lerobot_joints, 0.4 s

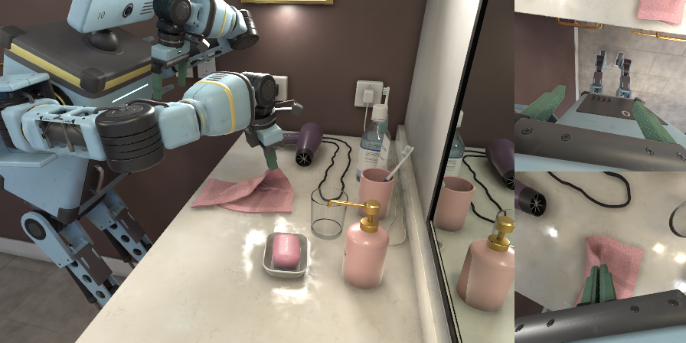R joints 120 22 -89 90 -88 78 -148, 546 -26 97, 14 22 -97, 61 -79 -9, 3. L joints 133 20 -67 123 -46 103 -72, 236 68 245, -18 7 -98, -11 -99 -5, 110. Torso joints 428. Camera 732 -858 522, -23 86 -46, 97 26 -1
{"right_j1.pos": 120.1, "right_j2.pos": 21.5, "right_j3.pos": -89.3, "right_j4.pos": 90.0, "right_j5.pos": -87.7, "right_j6.pos": 77.9, "right_j7.pos": -148.2, "right_grip.pos": 3, "left_j1.pos": 133.3, "left_j2.pos": 19.8, "left_j3.pos": -66.6, "left_j4.pos": 123.4, "left_j5.pos": -46.2, "left_j6.pos": 102.7, "left_j7.pos": -72.2, "left_grip.pos": 100, "t1.pos": 428.4}

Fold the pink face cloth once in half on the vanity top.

{"right_j1.pos": 116.1, "right_j2.pos": 28.7, "right_j3.pos": -87.9, "right_j4.pos": 91.0, "right_j5.pos": -89.3, "right_j6.pos": 72.0, "right_j7.pos": -155.4, "right_grip.pos": 4, "left_j1.pos": 133.2, "left_j2.pos": 19.9, "left_j3.pos": -66.6, "left_j4.pos": 123.5, "left_j5.pos": -46.2, "left_j6.pos": 102.7, "left_j7.pos": -72.2, "left_grip.pos": 100, "t1.pos": 428.4}
